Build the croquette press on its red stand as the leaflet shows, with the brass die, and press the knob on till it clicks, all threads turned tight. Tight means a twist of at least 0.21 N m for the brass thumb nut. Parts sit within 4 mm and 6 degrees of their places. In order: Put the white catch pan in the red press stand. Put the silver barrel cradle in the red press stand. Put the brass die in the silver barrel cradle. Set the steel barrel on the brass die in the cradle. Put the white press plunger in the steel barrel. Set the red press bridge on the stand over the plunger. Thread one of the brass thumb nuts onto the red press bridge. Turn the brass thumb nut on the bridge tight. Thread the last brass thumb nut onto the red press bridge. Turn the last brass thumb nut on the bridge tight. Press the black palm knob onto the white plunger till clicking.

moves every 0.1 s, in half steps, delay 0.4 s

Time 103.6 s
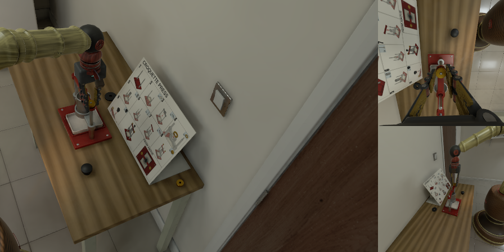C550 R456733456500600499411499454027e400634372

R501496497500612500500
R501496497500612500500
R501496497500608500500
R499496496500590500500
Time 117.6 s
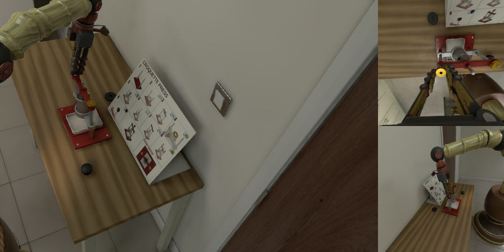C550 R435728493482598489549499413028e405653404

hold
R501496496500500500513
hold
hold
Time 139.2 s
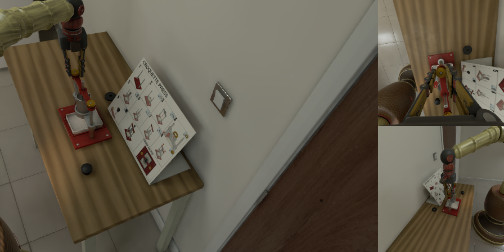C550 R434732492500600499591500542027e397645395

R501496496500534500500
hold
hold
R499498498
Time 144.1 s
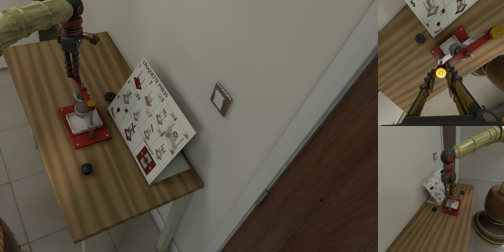C550 R434732492501600500482500402028e397644395

R500496494502614499500
R500496494502614499500
R500498494500614500500
R500498494500614500500
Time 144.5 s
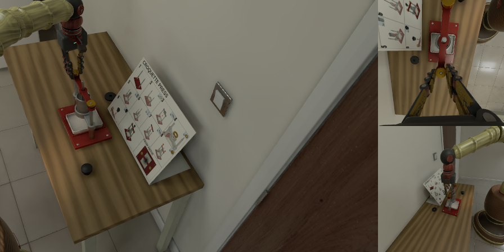C550 R434732492501600499415500447027e397645395

R498498494500614500500
R498498494501614502500
R498498494501614502500
R498498494501612502500
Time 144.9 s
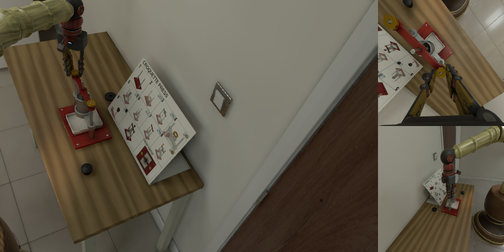C550 R434732492500600500404501527027e397644395

R498496494501612502500
R498498494501614502500
R499498496501614502500
R499498496501614502500
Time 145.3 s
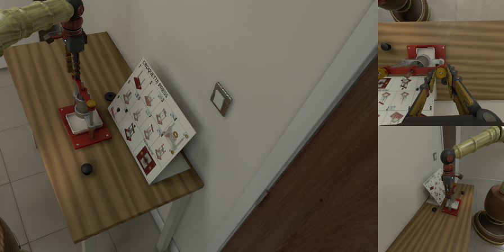C550 R434732492500600500456501590027e397644395

R499498496501614502500
R499498496500614500500
R499498496500614500500
R499498496500610500510
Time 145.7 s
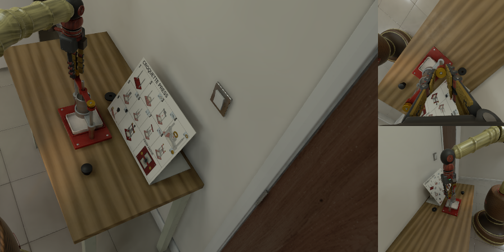C550 R434732492500600499536500593027e397645395

R499496496500590500500
R499496496500564500500
R499496496500536500500
hold
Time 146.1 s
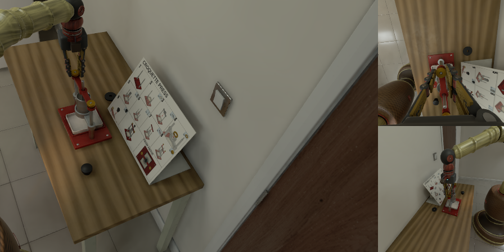C550 R434732492500600500594500535027e397645395

R501496496
hold
hold
hold
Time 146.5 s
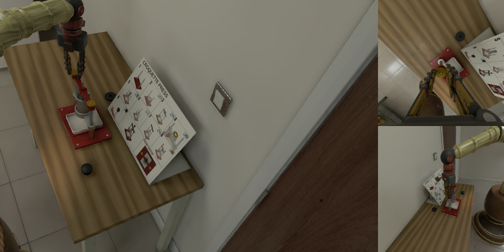C550 R434732492500600500599500486031e397644395

R499496498502476499500
R499496498502450499500
R499496496500422500500
R499496496500402500500
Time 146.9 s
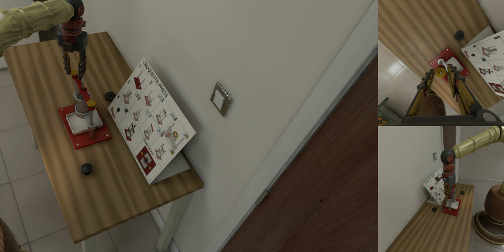C550 R434732492500600500599500485037e397644395

R499496496500392500500
R501496496500390500500
R501496497500390500500
R501496497500388500500
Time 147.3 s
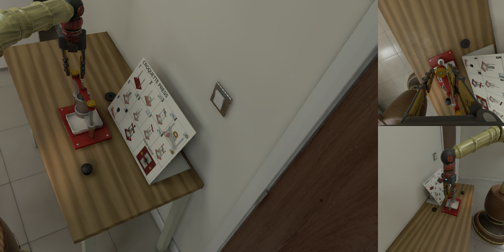C550 R434732492500600500596500528037e397644395

R499496498500388500500
R499496496500390500500
R499496496500390500500
R501496496500388500500
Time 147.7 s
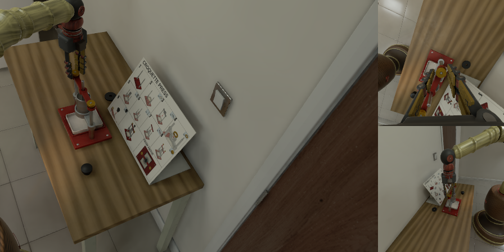C550 R434732492500600500546500589037e397645395

R501496497500388500500
R501496497500390500500
R499498496500390500500
R499496496502388499500
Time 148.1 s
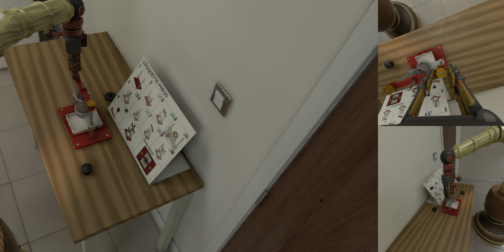C550 R434732492500600499467501594037e397645395

R499496496502388499500
R499496498500390500500
R499498498499390498500
R501496497500388500500
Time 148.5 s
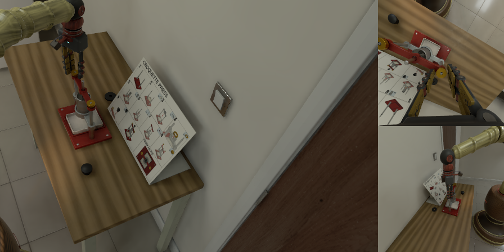C550 R434732492500600499408500540037e397645395

R501496496500388500500
R501496496500390500484
R499496496502390499500
R499496498502392499500
